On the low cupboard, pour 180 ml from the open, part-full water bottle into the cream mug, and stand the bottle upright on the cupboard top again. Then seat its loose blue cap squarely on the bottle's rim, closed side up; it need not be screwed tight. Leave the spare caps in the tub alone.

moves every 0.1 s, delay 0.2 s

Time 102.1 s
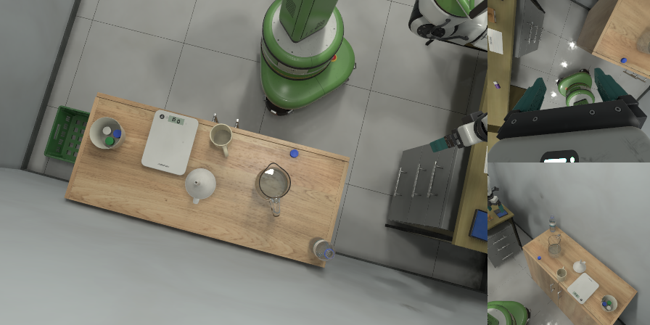C585 R632734285496600493405494470094e700708327

hold
R497502497499501500500e501496501
R492506492497502500500e500488501
R486512486494503500500e497484498
R479518479491505499500e496486492
R473523472488507499500e491495482
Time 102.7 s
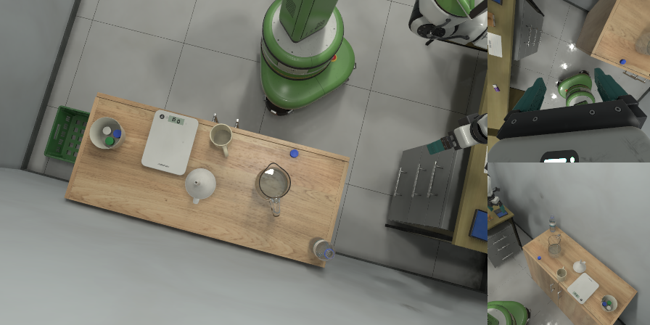C585 R628737280496599487404493473094e700704327

R468527467486508500500
R466529465486508500500
R465529465485508500500
R464529465485508500500e481526470
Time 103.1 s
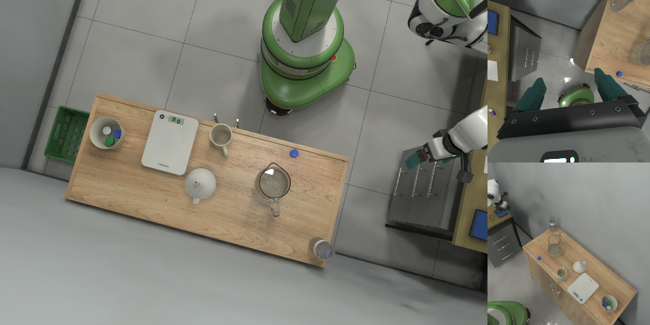C585 R617748268495596471402490485094e695706317

R464529465485508500500
R464528464485509500500
R465527464484509499500
R465528464484508499500
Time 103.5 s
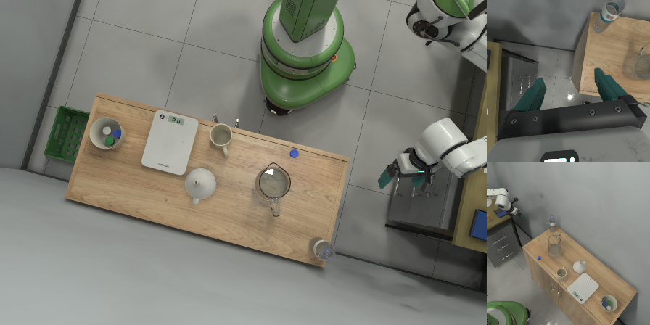C585 R600761251490586451401489501094e686715305

R464529465485508500500
R464528465485508500500
R464528465485508500500
R464528466485509500500
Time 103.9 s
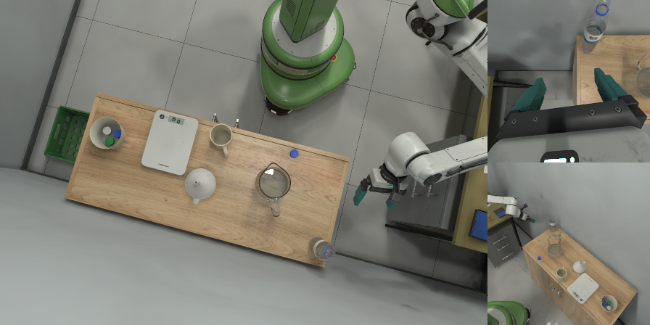C585 R587772238485576436401492513094e676725296

R464528467485509499500
R467525469486507499500
R472521473488506500500
R479516480490505500500
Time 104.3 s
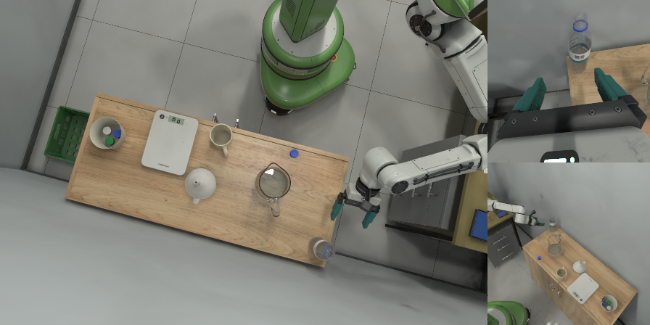C585 R571785223477560423404498527094e665735290

R485511486493504500500
R492507492
hold
R499500500
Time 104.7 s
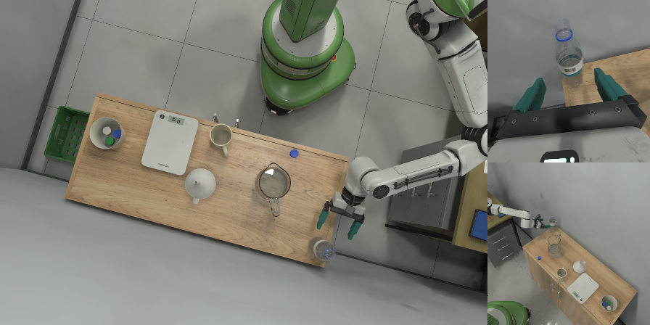C585 R566789218473554420405500532094e660740288

hold
hold
R498504495
R495509488
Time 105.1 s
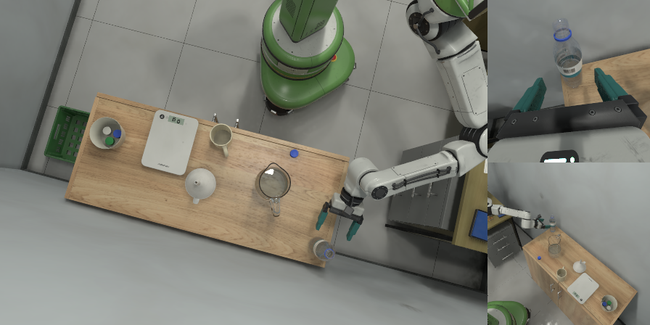C585 R566789218473554420405500532094e660740288

R492515480
R490520475
R489522473
R489520475
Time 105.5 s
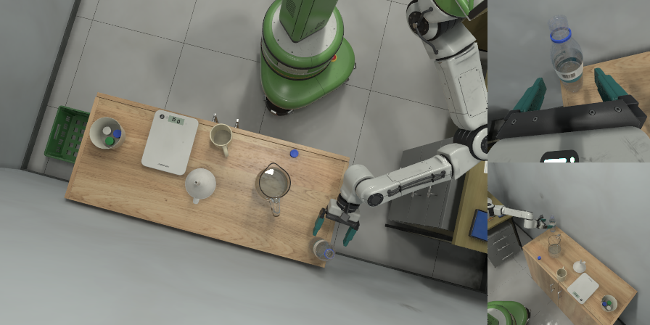C585 R563795210473554420405500532094e654742286

R491515478499500500500
R493511482
R495508485
R496505489
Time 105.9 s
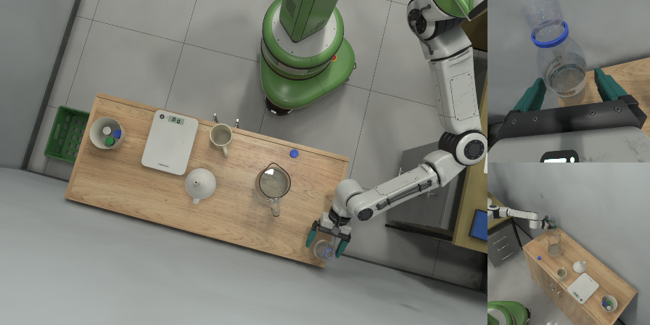C585 R559802200473553420405500532094e646745283

R498503494
hold
hold
R500499500500500500495
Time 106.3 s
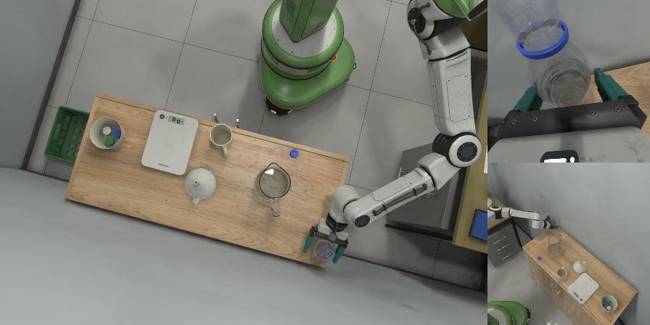C585 R558804197473553420405500532094e643745282

hold
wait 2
R500500500500500500495
hold
R500500501500500500495
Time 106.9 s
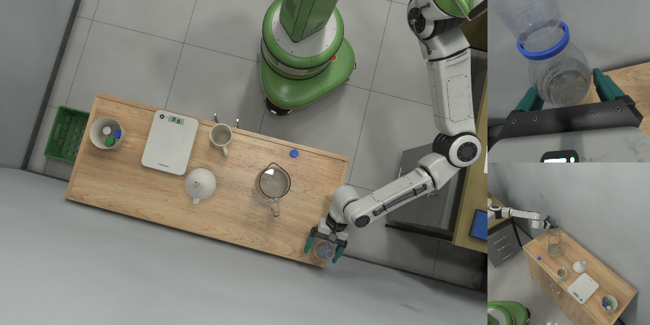C585 R558804197473553420405500532086e643745282

hold
R500499500500500500495
hold
R500500500500500500495
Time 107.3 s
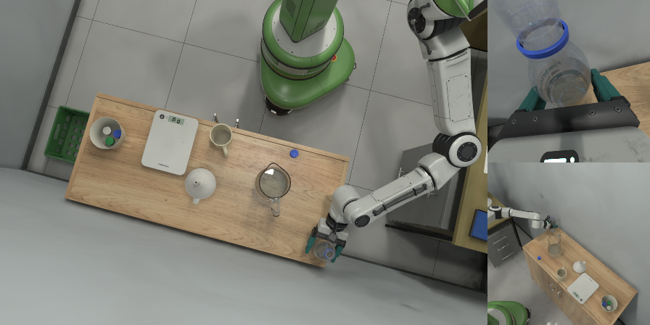C585 R558804197473553420405500532076e643745282

hold
R500500500500500500495
R500499500
R500499500500500500495
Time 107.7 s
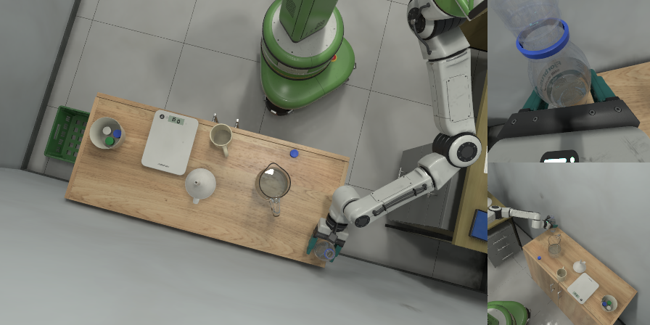C585 R558804197473553420405500532067e643745282

hold
R500498500500500500495
R500492500
R500484500500500500505
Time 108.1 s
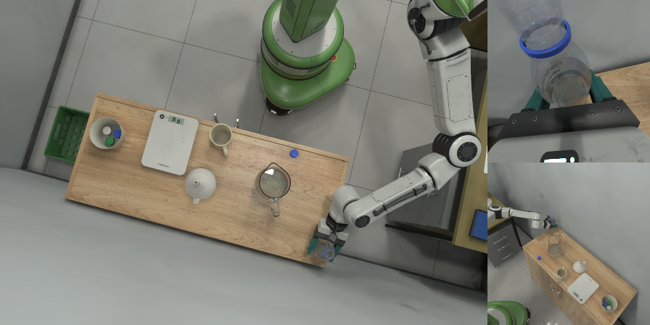C585 R558804197473553420405500532065e643745282

R500478501
R500477501
R500485500
R500494500
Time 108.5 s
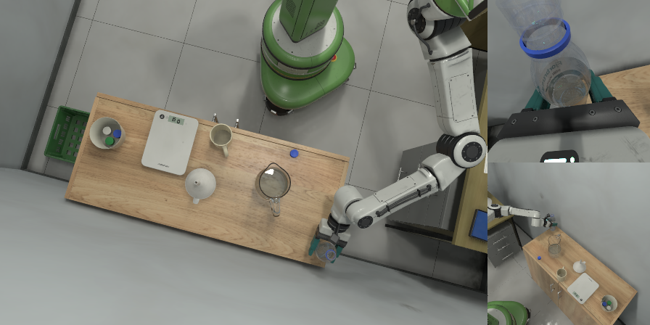C585 R558796197473554420405500532065e645740281

hold
hold
hold
R494494500500500501500
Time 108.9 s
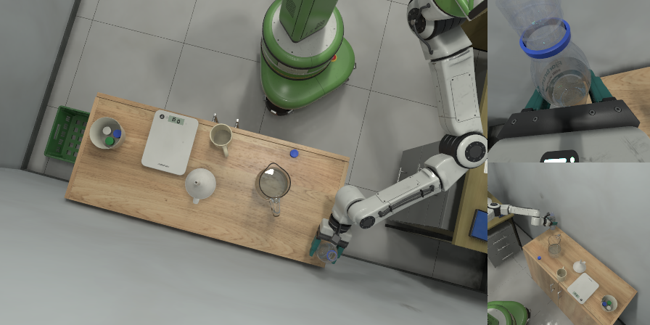C585 R558795197473553420405500532065e645740281

R486488501501500502500
R477481502502500502500
R470475503503500503500
R462469503503500504500
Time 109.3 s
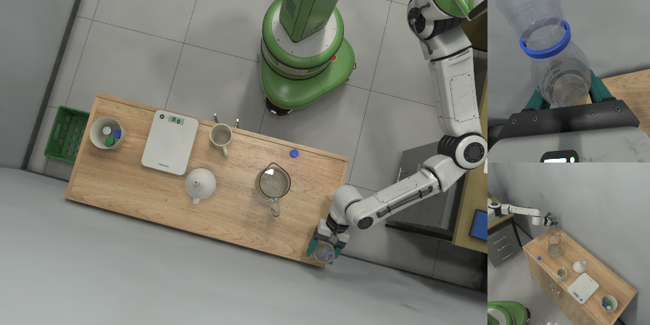C585 R551790198472554421405497532065e642738279

R457465503503500505500
R455464504504500505500
R455464505504500505500
R454467508504500505500
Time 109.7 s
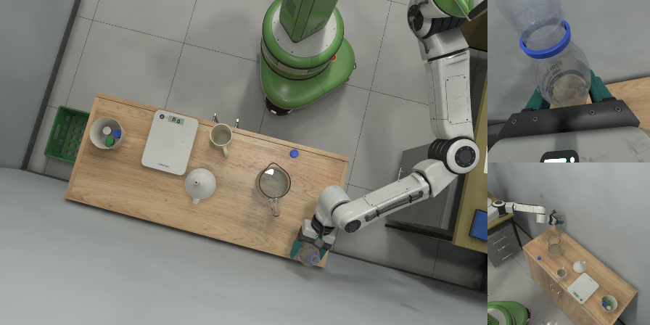C585 R533776199468557424406489531065e630731275

R453470513504500506500
R454477522505500507500
R455484529506500508500
R456491536506500509500
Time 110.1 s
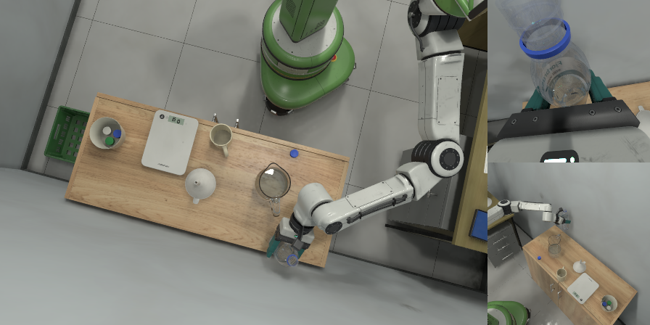C585 R516765204464558427407480530065e616726273

R458497540506500509500
R460500542507500508500
R460500543507501508500
R460499543507501509500e475505505
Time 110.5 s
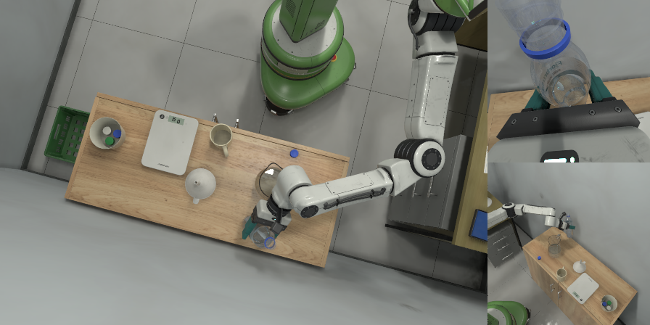C585 R498764220457560433410466527065e605729274

R460500543507500509500
R460500543507500509500
R460500543507500508500
R461499542507500508500
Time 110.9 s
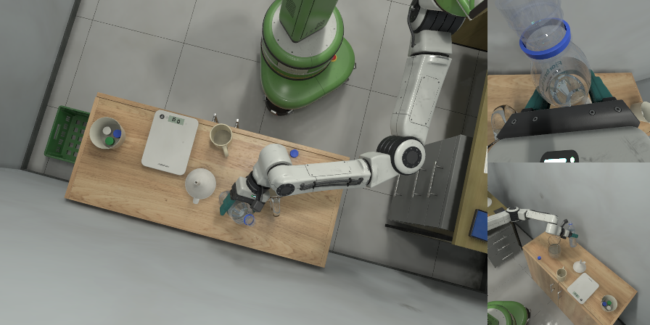C585 R480764238449561439416452523065e594732276

R460499542507500509500
R460500542506500509500
R460499543506500509500
R461500544507500509500
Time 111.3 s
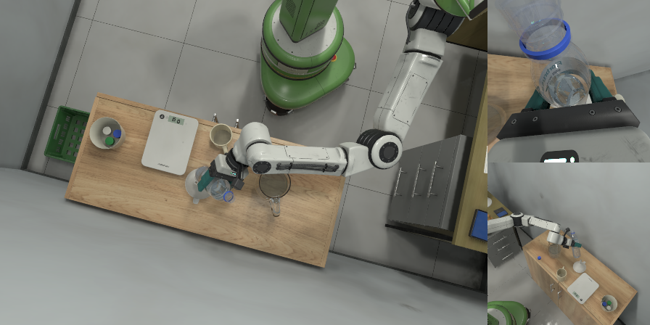C585 R463764256441559445422440518065e581736281

R463502544507500509500
R468509545507500508500e475510518
R474515547506500508500e480513517
R484523547505500507500
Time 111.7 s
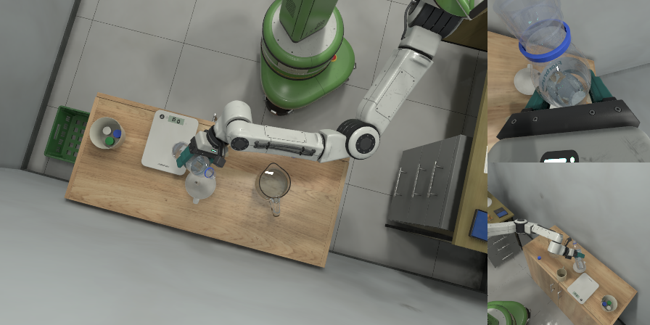C585 R448766274434557451430429511065e568739289

R492531546504501506500
R497534543504500505500
R499536543504500505500
R499536544504500505500
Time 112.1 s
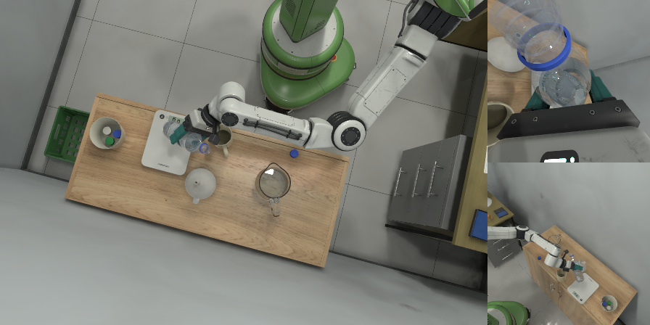C585 R443778293429554454437423506065e565749296

R500535542504500505500
R500531538503500504500
R500526531503500503500
R500518522502500503500
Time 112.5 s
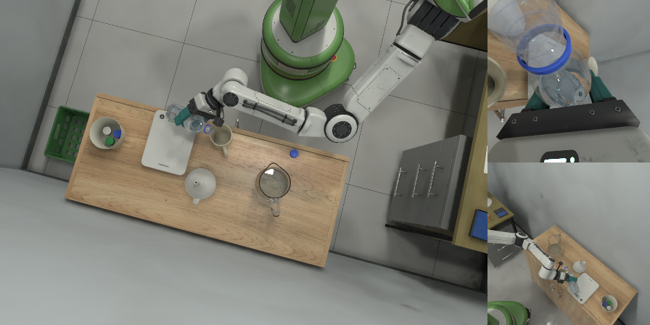C585 R443793311426552457442419502065e564761304

R500511515
R500505508501501501500
hold
hold
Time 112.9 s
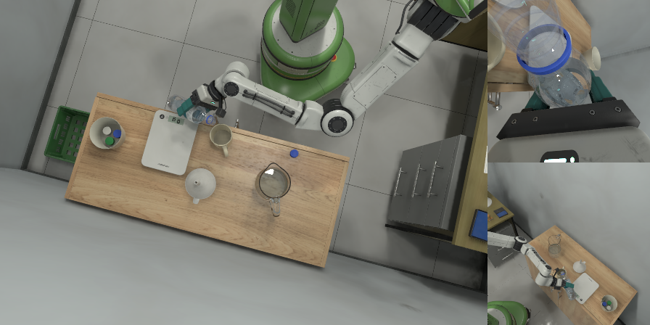C585 R442799318424551459444417501065e564765308

hold
hold
hold
R500499500502501502500
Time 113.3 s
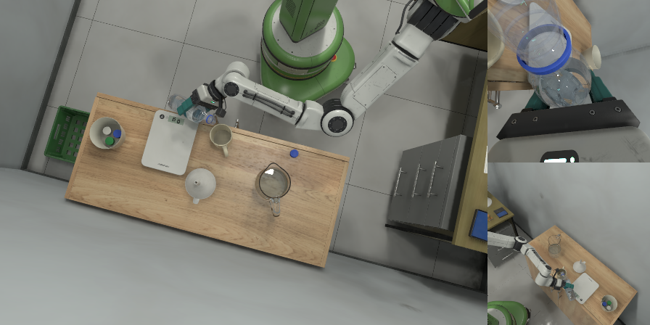C585 R442799318424551459444417501065e564765308

R499499501504502503500
R499500502506504504500
R499501503507506505500
R499502502509505509500
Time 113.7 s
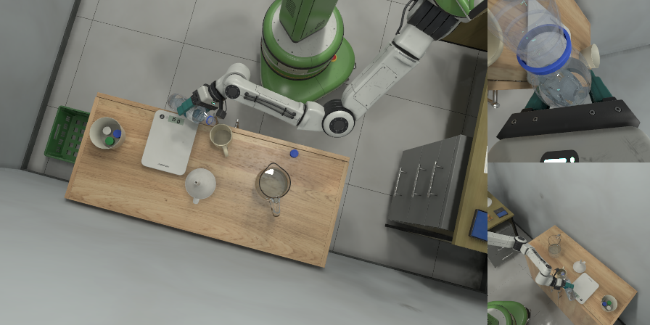C585 R442799318421550465448415498065e566766307

R499503502511503512500
R499501502512501514500
R499498501512501514500
R500495500510500513500
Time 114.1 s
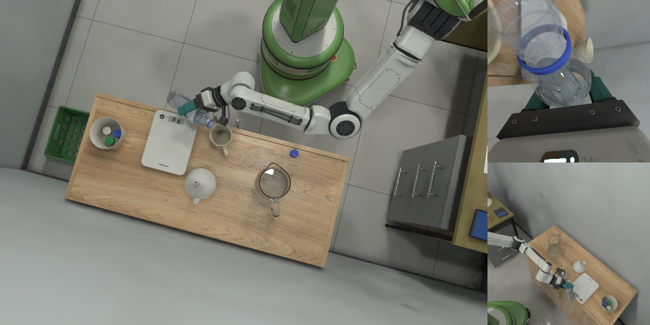C585 R441800319412540476463408486065e573772308

R501492499509500512500
R500491500507500509500
R500492500505500507500
R500494501503500505500
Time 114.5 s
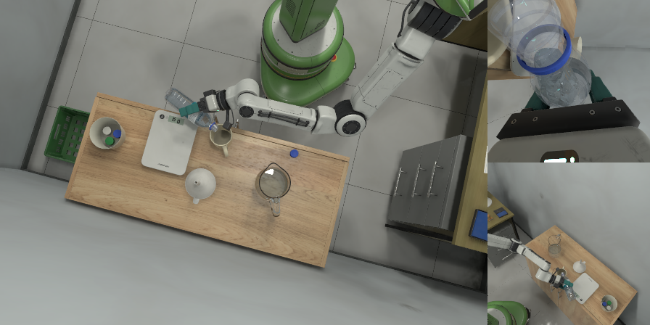C585 R441797319406529480477406474065e578778310

R500495500502500503500
R500496500502500502500
R500497501502500502500
R501497501
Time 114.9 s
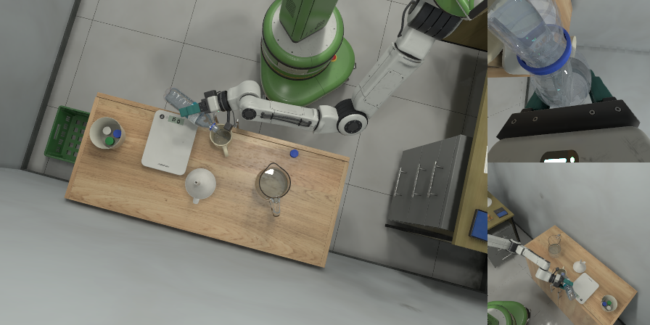C585 R441796319405525481481406471065e579780312

R501497500501500502500
R500497500502500502500
R500497500502500502500
R500497500
